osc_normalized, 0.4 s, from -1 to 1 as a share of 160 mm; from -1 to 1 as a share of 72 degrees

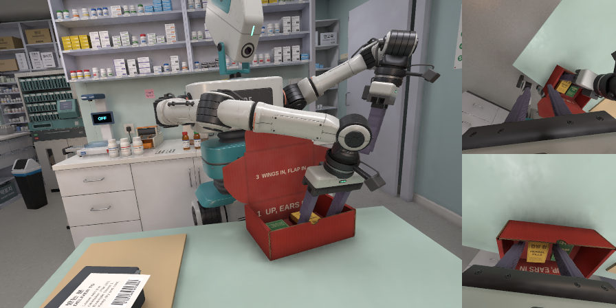R 447 50 899, -36 -7 -93, -2 -100 9, 72. L 425 228 1061, -11 -20 -97, 56 -82 11, 46. Base. Camera 938 -318 1242, -92 29 -24, 32 94 -9

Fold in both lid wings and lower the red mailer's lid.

[0.018, -0.090, 0.532, 0.017, -0.021, 0.141, -0.06, -0.032, -0.083, 0.063, 0.049, -0.012, 0.193, 0.28, 0.000, 0.000, 0.000]
